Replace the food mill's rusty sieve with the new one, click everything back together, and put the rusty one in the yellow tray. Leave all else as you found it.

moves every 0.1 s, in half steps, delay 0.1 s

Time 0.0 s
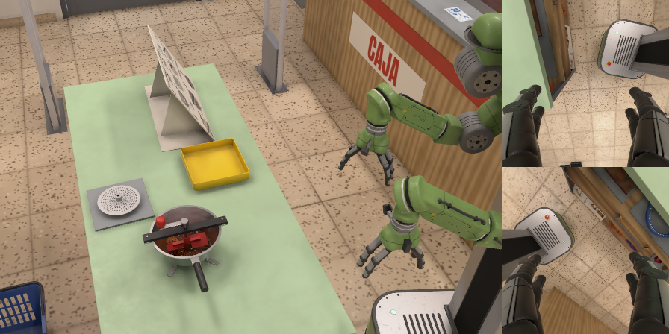C542 R590785571496600493411499545126t518426647i518574647m482574647r482426647e664752578 L593785482499600500598501521126t518574647i518426647m482426647r482574647e665751479

hold
B502498502
B507492506
R500500502 L500500502 B515484512
B522477518
B528471523
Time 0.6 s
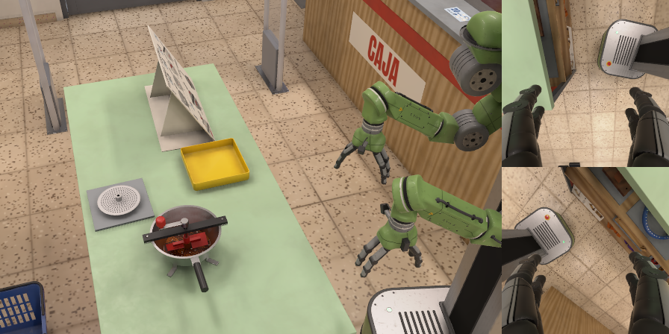C542 R585785572495600493409499543126t518426647i518574647m482574647r482426647e659752581 L590785483499600501597501524126t518574647i518426647m482426647r482574647e662751482

B534465527
B539460531
L498500500 B543456534
B545454536
B546454537
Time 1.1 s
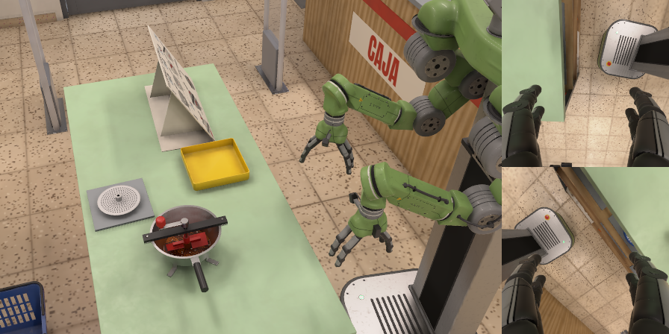C542 R558785582497600493405499532126t518426647i518574647m482574647r482426647e633752597 L573785494499600500594501535126t518574647i518426647m482426647r482574647e646751499

B546454537
B545455536
B542457534
B538461531
B533466527
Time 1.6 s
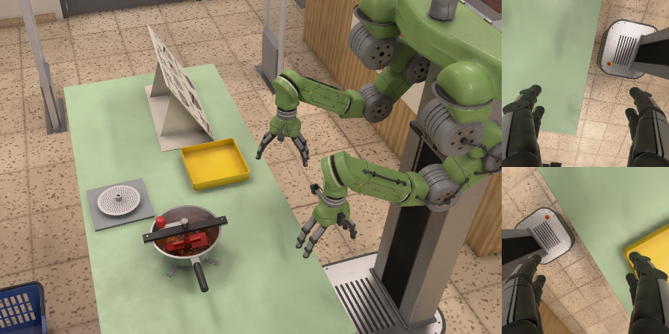C542 R522786588498600492402500517126t518426647i518574647m482574647r482426647e591752615 L549786503499600500587501548126t518574647i518426647m482426647r482574647e620751520

B527472522
B521478517
B514485511
B506493505
hold
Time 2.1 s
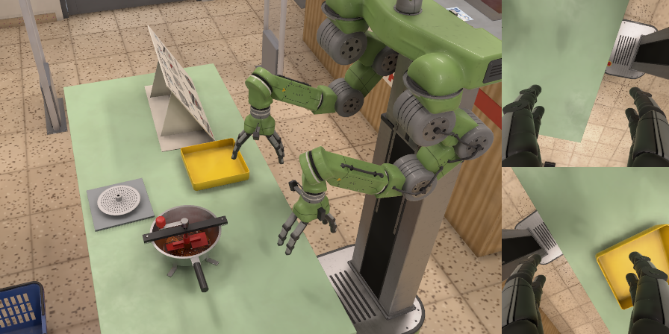C542 R508786589499600492401500512126t518426647i518574647m482574647r482426647e576752620 L540786506499600500585500553126t518574647i518426647m482426647r482574647e610751526

hold
hold
hold
hold
hold
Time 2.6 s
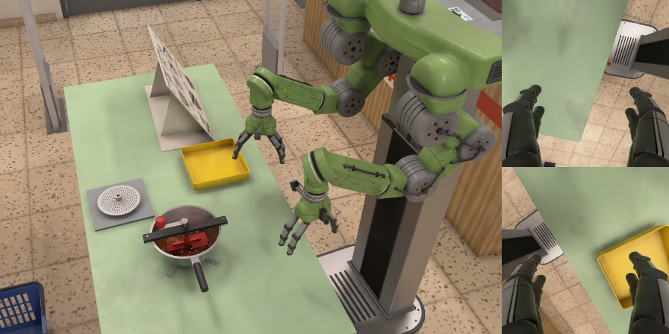C542 R509785588498600492401499512126t518426647i518574647m482574647r482426647e576752620 L541785505499600500585501553126t518574647i518426647m482426647r482574647e610751527

hold
hold
hold
Rt500497499i500503499m500503499r500497499
Rt500489494i500511494m500511494r500489494
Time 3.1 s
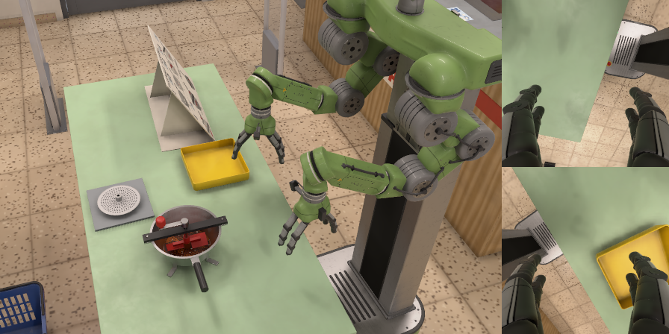C542 R509785588498600492401499512126t518426647i518574647m482574647r482426647e575752620 L541785505499600500585501553126t518574647i518426647m482426647r482574647e610751527

Rt500480487i500521488m500521488r500479488
Rt500477483i500524484m500524484r500476484
Rt500483486i500519487m500519487r500481487
Rt500492492i500510492m500510492r500490492
hold
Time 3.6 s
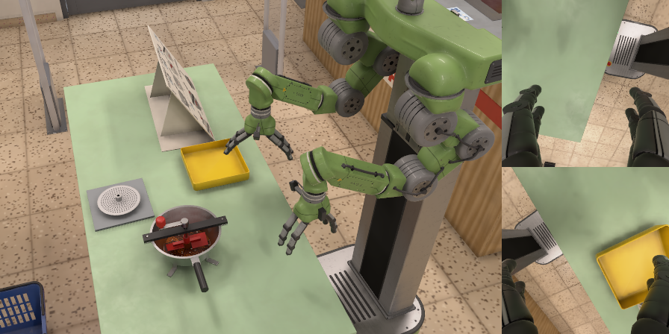C542 R508785588499600492401499512126t518399627i518601630m482601630r482399630e576752620 L541785505499600500585501553126t518574647i518426647m482426647r482574647e610751527

hold
R513496493501480506500t500501500i500499500m500499500r500501500 L489498507500520500500t500499500i500501500m500501500r500499500
R526494482503458512500t500506505i500493504m500493504r500507504e517510515 L477498514500542500500t500493500i500507500m500507500r500493500
R536492475507440517500t500501501i500496503m500496503r500504503e524514524 L468498521500560500500t500488500i500512500m500512500r500488500
R545488470508426521500t500508506i500489507m500489507r500511507 L462496525500572502500t500489500i500511500m500511500r500489500
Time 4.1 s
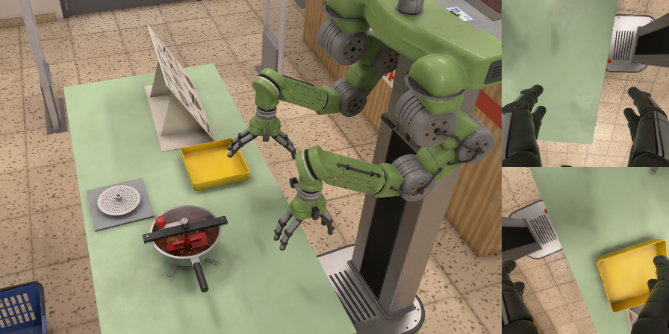C542 R512785586494600493401493490126t518402630i518597632m482597632r482403632e578753621 L538785507500600500594500534122t518569647i518431647m482431647r482569647e608750526

R547488466508420523500t500502502i500497501m500497501r500503501 L457496528500578502500t500491500i500511500m500511500r500489500
R545490466506418523500t500505504i500496502m500496502r500504502e513522541 L455496528498580500500t500494500i500511500m500511500r500489500
R543490468506418521500t500503503i500499500m500499500r500501500e501530536 L456496526500580502500t500495500i500511500m500511500r500489500
R537488467508420521500t500507504i500484508m500484508r500516508e493526532 L456496522500578502500t500495500i500511500m500511500r500489500
R531490465512420521500t500519508i500465513m500465513r500535513e484518527 L456494520500578502500t500493500i500511500m500511500r500489500
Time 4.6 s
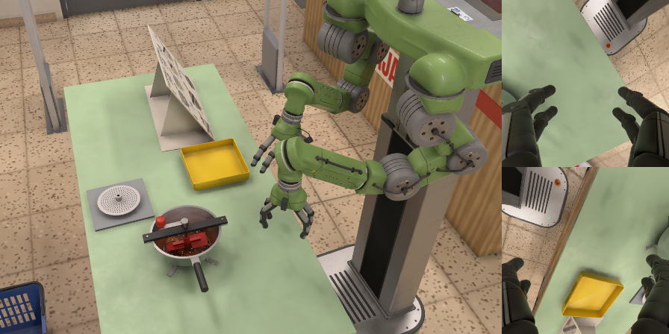C542 R525781576476596488446477419126t518409635i518588637m482588637r482412637e582760634 L524785515500600500588500453089t518555647i518450647m482450647r482550647e596748524

R527490464518422524500t500502501i500498501m500498501r500502501e476508522 L456492520500580502500t500492500i500511500m500511500r500489500e456502498
R523492464524424526500t500494498i500513494m500513494r500487494e469502515 L456494518500580502500t500492500i500512500m500512500r500488500e454508500
R519492464526424526500t500490496e467504505 L456492516500580500500t500492500i500511500m500511500r500489500e456498500
R513490465528424526500i500510495m500510495r500490495e470504497 L457490514500578500500t500491500i500505500m500505500r500495500e458490500
R509492465528426528500e474506494 L457492512500578502500t500491500i500504500m500504500r500496500e460488501
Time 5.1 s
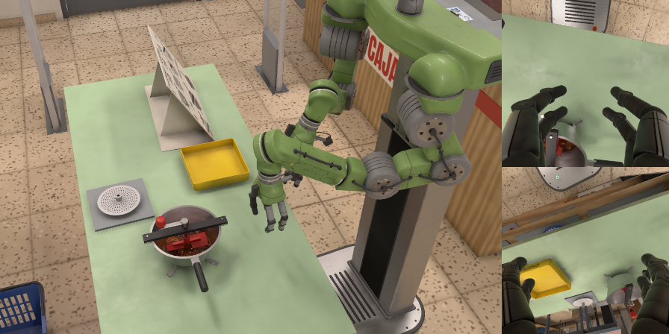C542 R529779567463592486514491401126t518410636i518588637m482588637r482412637e575761637 L513783520500600500538500408062t518544647i518465647m482465647r482535647e586747524

R503492464526426528500e481510490 L455490510500580502500i500501500m500501500r500499500e460486501
R499492466528426528500e487512491 L455490510500580502500t500493499i500515497m500515497r500485497e458486500
R493490465532428529500e489508485 L457488508500580502500t500498500i500501500m500501500r500499500e460484501
R487492463536430529500e490508477 L457486506500580502500t500494499i500506499m500506499r500494499
R483494462539432531500 L455488504502580502500t500498500i500494501m500494501r500506501
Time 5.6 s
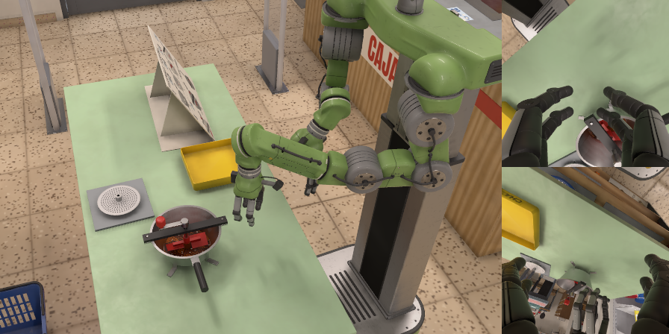C542 R528776557450584481572528437126t518409636i518590636m482590636r482410636e570763634 L500780522500600500463500407046t518534647i518473646m482473646r482527646e574742524

R479494462543434534500 L456488500500578502500
R473494464545436534500 L456486498500578502500
R469494463545438534500 L454484498500580502500
R463494463545436534500 L454484496500580502500
R457494464545436534500 L454484494500580502500
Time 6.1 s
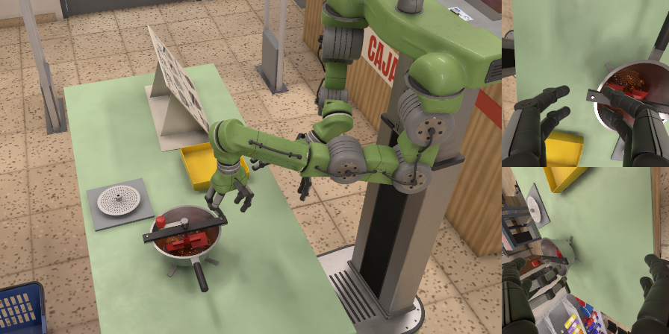C542 R520775546437575480575566507126t518409636i518590636m482590636r482410636e568762628 L487777522501600500409501458048t518532646i518468647m482468647r482532647e562734524

R451494464547440534500 L455484492500580502500
R447496463551444535500 L455482492500578502500e456478494
R443496461555446535500e499502486 L453482488502578502500e454484494
R437496460557450535500 L453482486502580502500
R431496460559452537500 L453482486500580502500
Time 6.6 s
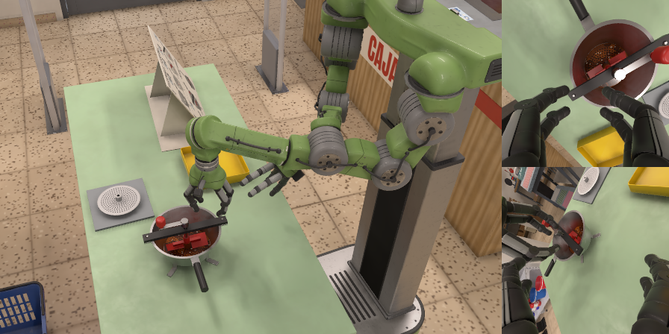C542 R505774535426564477530562573126t518409636i518590636m482590636r482410636e568762621 L473773520501600500406501533048t518532646i518468647m482468647r482532647e549726523

R429496462559452537500 L453480484500578504500
R429498464559452537500 L455480482500578504500e459478490
R429498466555454537500e488496475 L457480482500576502500e455498490
R440498473546462530500 L463484487500564502500e461498491
R458496480532472521500e495494492 L473486490500548502500e470496493
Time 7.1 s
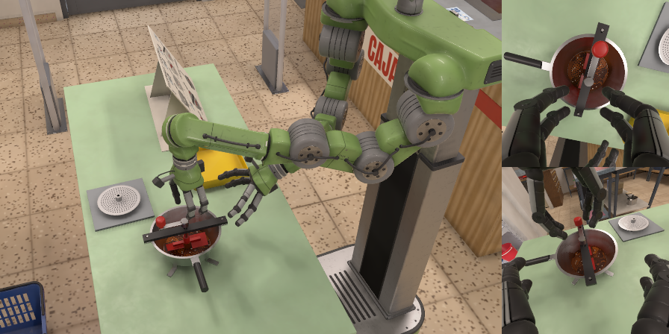C542 R484773524418550474477513597126t518409636i518590636m482590636r482410636e565761611 L460768515501600500452501588048t518532646i518468647m482468647r482532647e537718521

R481498490517484512500e497498494 L488494495500526502500
Re498500498
R502498502
hold
hold
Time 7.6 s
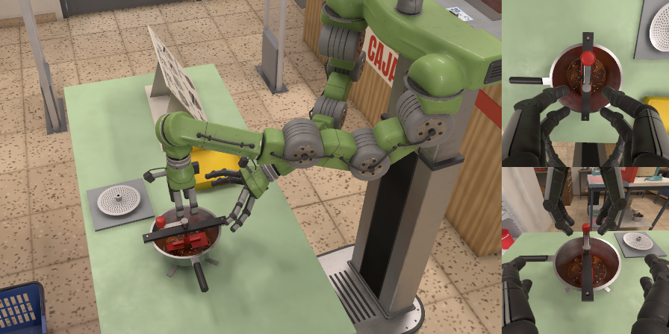C542 R480773522417547471467500594126t518409636i518590636m482590636r482410636e564760609 L457767515500600500468500595048t518532646i518468647m482468647r482532647e533717520

hold
hold
hold
R504496500 L504496500
hold
L504498500
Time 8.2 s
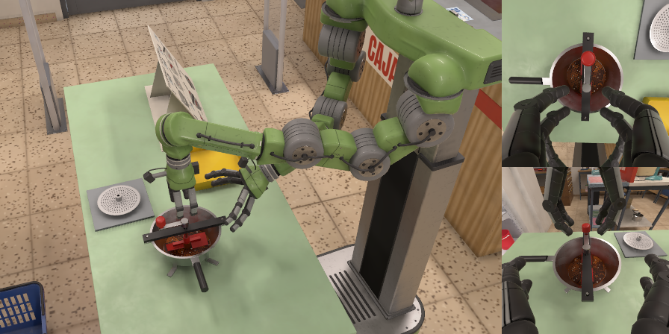C542 R480773522417547471467500594126t518409636i518590636m482590636r482410636e564760609 L457767514500600500467500595048t518532646i518468647m482468647r482532647e533717520

hold
R502500500
R498502500 L504504500
R482512494500500504500 L504524502
R463522491497502508500 L502548502
R449530488497502508500 L502566502
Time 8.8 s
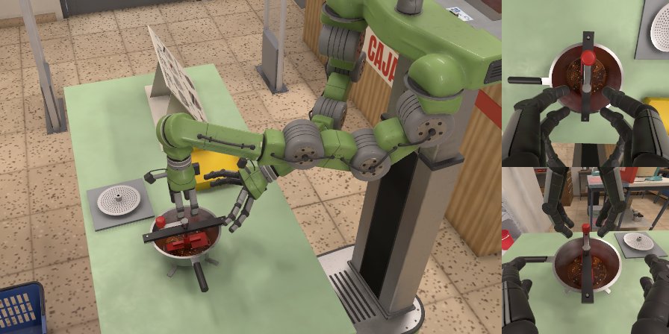C542 R478774522416546471467500594126t518409636i518590636m482590636r482410636e563760608 L458769515500600500467500594048t518532646i518468647m482468647r482532647e534719520

R443532483497500508500 L502572504500502500500t500497500i500503500m500503500r500497500
R445528483497500508500 L504564504t500495500i500505500m500505500r500495500
R451524486497500506500 L504550502i500505500m500505500r500495500
R467520489 L504540502t500495500i500505500m500505500r500495500
R482520494500500502500 L504532502t500495500i500505500m500505500r500495500
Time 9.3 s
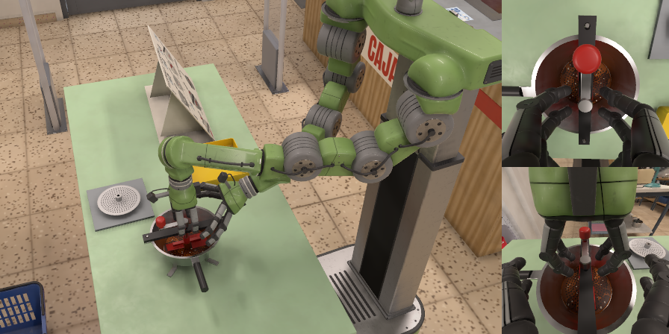C542 R462783517413540471469500595126t518409636i518590636m482590636r482410636e557764600 L458788515501600500468501595039t518527646i518473647m482473647r482527647e534730521

R494518497500500502500 L502516500t500495500i500505500m500505500r500495500
R498516500 Lt500495500i500505500m500505500r500495500
R500516502 Lt500495500i500505500m500505500r500495500
R502518502 Lt500495500i500505500m500505500r500495500
R502516500 Lt500495500i500505500m500505500r500495500
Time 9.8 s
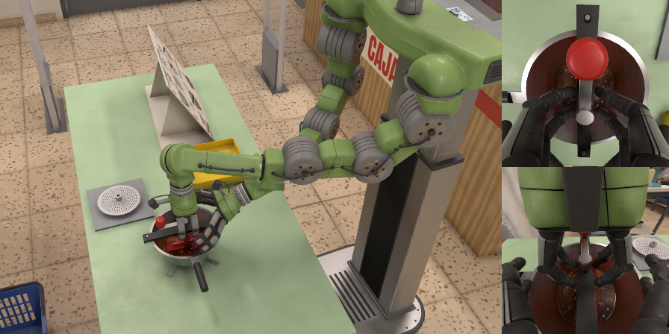C542 R460787517413539471469500595126t518409636i518590636m482590636r482410636e557765600 L458791515500600500468500595025t518520646i518479647m482479647r482521647e535732521

R502518500 Lt500501500i500502500m500502500r500495500
Lt500494498i500509497m500509497r500491497
Rm500498501 L502500500t500481491i500527487m500527487r500474487
Lt500470484i500541475m500541475r500460475
Lt500468482i500544471m500544471r500457471
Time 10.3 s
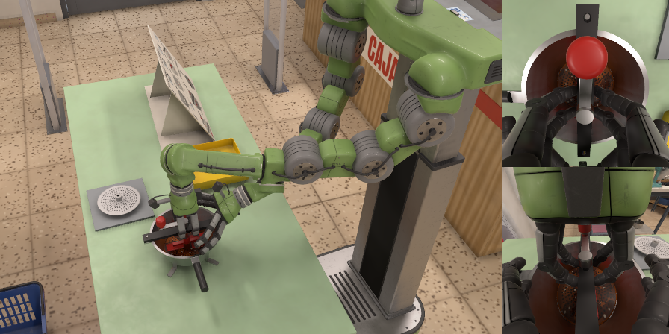C542 R460788516412539471468500595126t518409636i518590636m482592635r482409636e557765600 L458791515500600500468500595019t518517646i518482646m482482646r482517646e534732521

R504516502m500497502 Lr500458472
Lt500470483
Lm500543472
Rm500496502
Rm500496503
hold
Rm500496503 L502496500
Rm500495503
Rr500501500
hold
Rm500495503
hold
Rm500494503r500500501 L502492500
L502488500
L500484500
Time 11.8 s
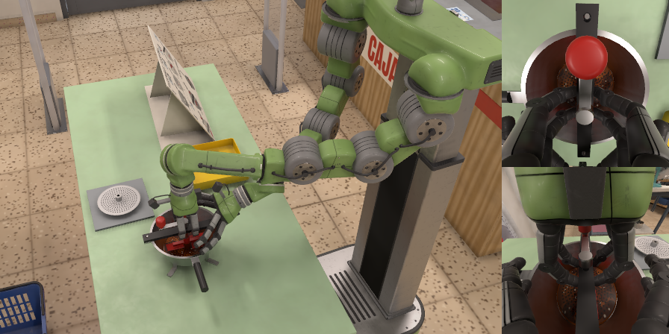C542 R460788516413539471468500595126t518409636i518590636m482591635r482409636e557765600 L458790516500600500468500595017t518516646i518483646m482483646r482516646e535731521

L502486500
L502488498502500500500
Rm500494504 L500490498
L500494498500500500500
Rm500494504
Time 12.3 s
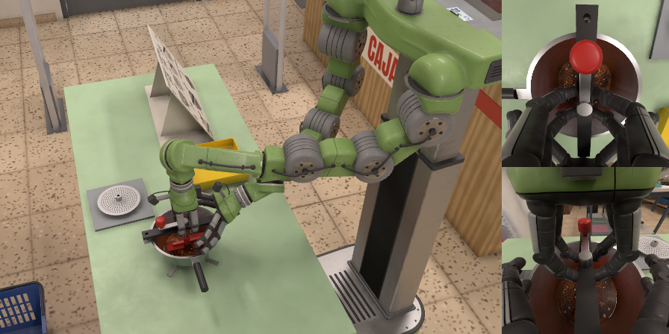C542 R460788516413539471468500595126t518409636i518590636m482591636r482409636e557765600 L457787516500600500468500595017t518516646i518483646m482483646r482516646e534730521

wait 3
Rr500501500
hold
hold
R514492505
R529468511 L502498498
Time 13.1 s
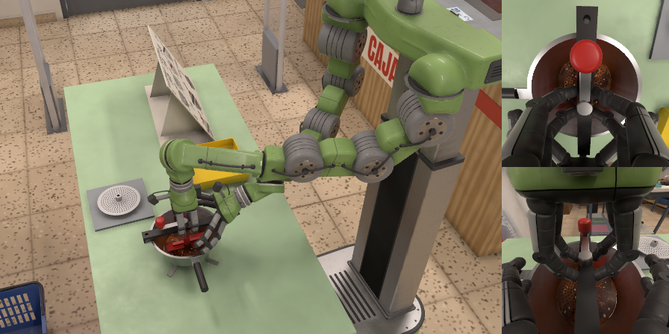C542 R462788517413540471469500595126t518409636i518590636m482588637r482410636e557765600 L457788515500600500468500595017t518516645i518483646m482483646r482516646e534730521

R559460519503500494500m500496502 L502482498
R586468527503500486500t500503502i500497502m500498501r500501501 L502460500
R600476533506500482500t500508506i500491506m500494504r500507505 L504436502
R602480533506500482500t500512508i500488508m500491506r500511507 L506422501
R602482533506500480500t500511507i500488507m500491506r500511507 L511418487
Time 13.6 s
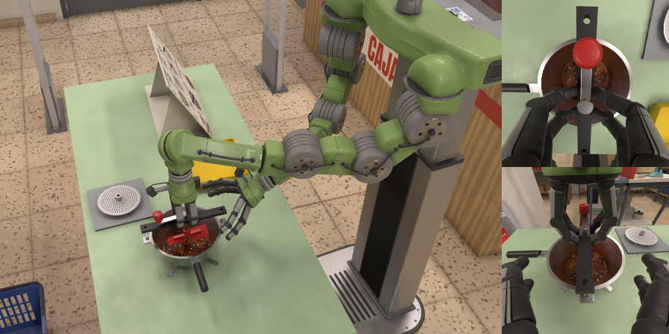C542 R483780524418550472468500595126t518417641i518583641m482581642r482416640e565761611 L458775515500600500468500595017t518516646i518483646m482483646r482516646e534724520

R598486530508502481500t500510506i500489506m500491505r500510507 L521422470
R582488525507502485500t500508503i500489503m500490502r500509504 L535440447
R559490517505500488500t500507502i500490502m500490501r500511503 L546462428
R514496501505500488500t500506500i500489501m500488500r500511501 L555480416e535504463
R467502487505498488500t500505500i500488500m500488500r500512500 L558492413e535514461
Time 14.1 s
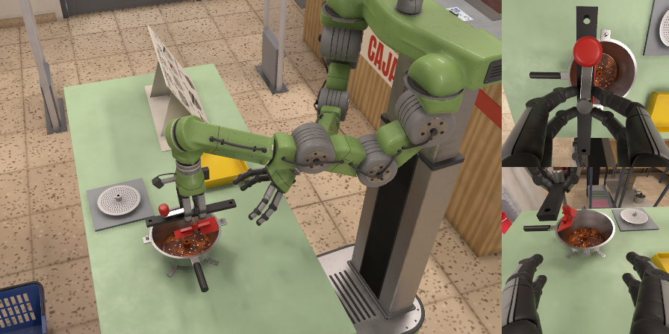C542 R500778530426562475468500595120t518431647i518566647m482564647r482432647e567758617 L467761500499600500468499595017t518516646i518483646m482483646r482516646e541718513

R441504481505498488500t500506500i500488500m500488500r500512500 L556500412500498498500
R433504480505496488500t500509500i500489500m500488500r500512500 L556500412
R432504478503496488500t500509500i500488500m500488500r500512500 L556500414
R431504480503496488500t500509500i500488500m500488500r500512500 L555498416
R431502480503496488500t500508500i500488500m500488500r500512500 L553498424
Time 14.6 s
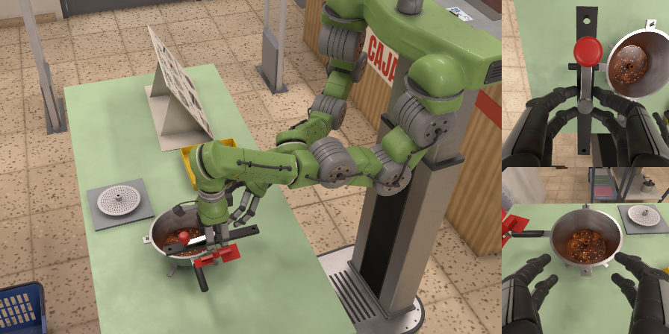C542 R482780524434571476465499594088t518443647i518548647m482546647r482451647e560756604 L482761476499600501468499595017t518516646i518483646m482483646r482516646e552720504

R431502480503496488500t500509500i500488500m500488500r500512500 L546498434
R432504478505496488500t500509500i500488500m500488500r500512500 L535498449
R431504480505496488500t500510500i500488500m500488500r500512500 L523500466
R437502483503496488500t500510500i500488500m500488500r500512500 L512498483
R449502486501496490500t500510500i500494500m500495500r500511500
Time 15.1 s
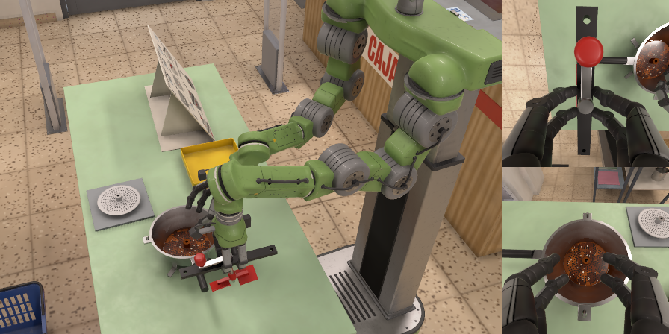C542 R465781518443579478462499593059t518457647i518532647m482530647r482467647e549752592 L490761464500600501468499595017t518516646i518483646m482483646r482516646e556719499

R470500493t500511500i500495500m500496500r500505500 L504496502
Rt500512500i500496500m500498500r500504500 L504496504
Rt500506500i500498500
Rt500509497i500485496m500486496r500515496
R502498500500500500500t500503500i500499500m500499500r500501500
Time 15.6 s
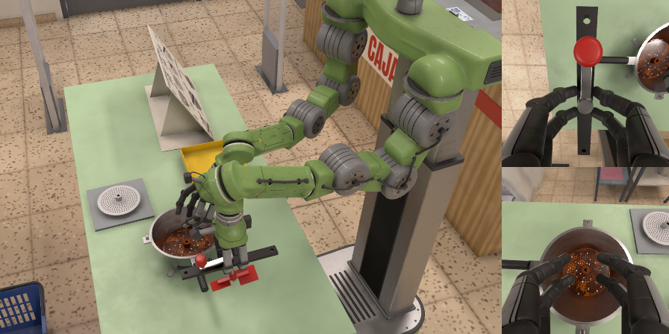C542 R460782516446581477461500592037t518472647i518524647m482524647r482476647e543749588 L490761464500600500468500595017t518516646i518483646m482483646r482516646e556719499

Rt500507499i500492498m500492498r500508498
Rt500501501i500506502m500506502r500494502
Rm500505501 L502498504
hold
hold
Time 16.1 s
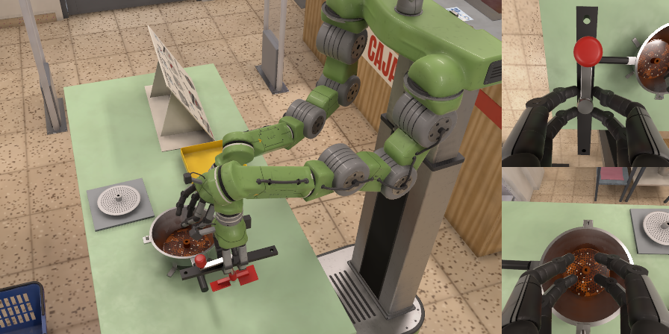C542 R460782516446581477461500592029t518477647i518522647m482522646r482478647e543749588 L490761464500600501468500595017t518516646i518483646m482483646r482516646e556719499

Ri500501500r500499500
hold
R498512502
R490536499
R482552494
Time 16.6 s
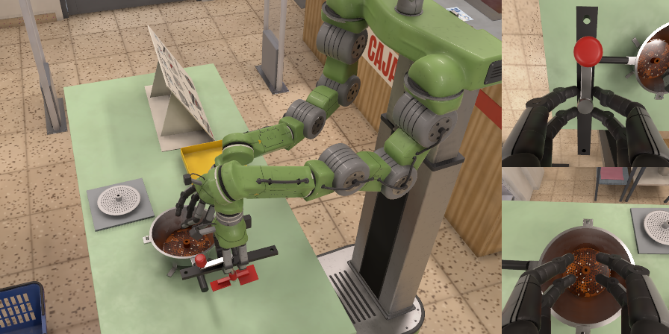C542 R459786516446581477461500592031t518477647i518524647m482523647r482477647e542750587 L490761464500600500468500595017t518516646i518483646m482483646r482516646e556719499

R480560494
R486556497
R494544499
R498534502
R502534502
